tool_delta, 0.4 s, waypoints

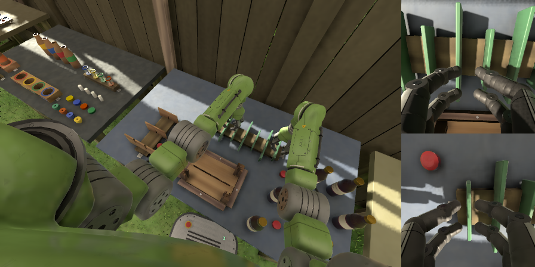R 370 717 357, 0 100 0, -87 0 49, 18, tips 18 -17 147, 18 17 147, -18 17 146, -18 -17 147. L 145 705 481, -1 100 0, 88 1 -48, 17, tips 18 16 146, 18 -17 147, -18 -17 147, -18 17 147. Base. Camera 797, 0 85 52, 100 0 0

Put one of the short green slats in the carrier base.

R500500500500500500501i500501500m500500500r500500500 L530538511500501502501t500500500i500500500m500500500r500500500 B500500500
